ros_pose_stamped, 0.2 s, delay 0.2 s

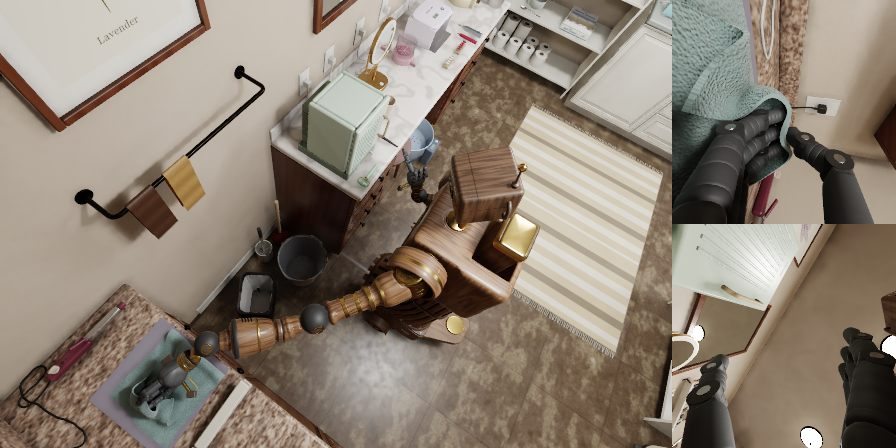R 314 -254 932, 43 9 90, -75 58 31, 126, tips 0 -75 145, 23 74 147, 0 74 147, -23 74 147. L 541 1011 931, 22 96 -18, 4 18 98, 3, tips 0 9 144, 23 -8 147, 0 -11 147, -23 -7 146. Camera 197 712 2105, 16 -40 -90, -82 -56 10
right_pose: {position: {x: 0.3135, y: -0.2545, z: 0.9319}, orientation: {x: 0.064, y: 0.219, z: 0.451, w: 0.863}}
right_gripper: {position: 0.1261}
right_thumb: {thumb_x: 0.0000, thumb_y: -0.0753, thumb_z: 0.1451}
right_index: {index_x: 0.0230, index_y: 0.0737, index_z: 0.1467}
right_middle: {middle_x: 0.0000, middle_y: 0.0737, middle_z: 0.1467}
right_ring: {ring_x: -0.0230, ring_y: 0.0737, ring_z: 0.1467}
left_pose: {position: {x: 0.5413, y: 1.0114, z: 0.9313}, orientation: {x: 0.084, y: 0.764, z: 0.636, w: 0.073}}
left_gripper: {position: 0.0027}
left_thumb: {thumb_x: 0.0000, thumb_y: 0.0094, thumb_z: 0.1443}
left_index: {index_x: 0.0230, index_y: -0.0081, index_z: 0.1468}
left_middle: {middle_x: 0.0000, middle_y: -0.0110, middle_z: 0.1470}
left_ring: {ring_x: -0.0230, ring_y: -0.0066, ring_z: 0.1461}

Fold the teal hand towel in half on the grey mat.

right_pose: {position: {x: 0.3137, y: -0.2542, z: 0.9323}, orientation: {x: 0.064, y: 0.219, z: 0.451, w: 0.863}}
right_index: {index_x: 0.0230, index_y: 0.0736, index_z: 0.1468}
right_middle: {middle_x: 0.0000, middle_y: 0.0736, middle_z: 0.1468}
right_ring: {ring_x: -0.0230, ring_y: 0.0736, ring_z: 0.1468}
left_pose: {position: {x: 0.5433, y: 0.9922, z: 0.9852}, orientation: {x: 0.058, y: 0.765, z: 0.640, w: 0.048}}
left_gripper: {position: 0.0000}
left_thumb: {thumb_x: 0.0000, thumb_y: 0.0086, thumb_z: 0.1441}
left_index: {index_x: 0.0230, index_y: -0.0080, index_z: 0.1469}
left_middle: {middle_x: 0.0000, middle_y: -0.0093, middle_z: 0.1463}
left_ring: {ring_x: -0.0230, ring_y: -0.0083, ring_z: 0.1466}
